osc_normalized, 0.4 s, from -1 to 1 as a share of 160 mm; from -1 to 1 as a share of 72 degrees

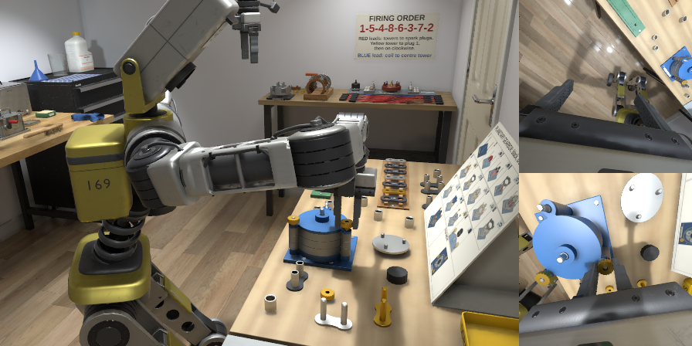R 432 -161 924, 0 0 -100, 86 -51 0, 27. L 339 340 1229, 0 0 -100, 0 -100 0, 110. Base. Camera 54 -972 1366, 21 91 -35, 97 -24 -3

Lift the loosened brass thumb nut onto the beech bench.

[0.000, 0.000, 0.000, 0.000, 0.000, 0.700, 1.00, 0.000, 0.000, 0.000, 0.000, 0.000, 0.000, -1.00, 0.000, 0.000, 0.000]
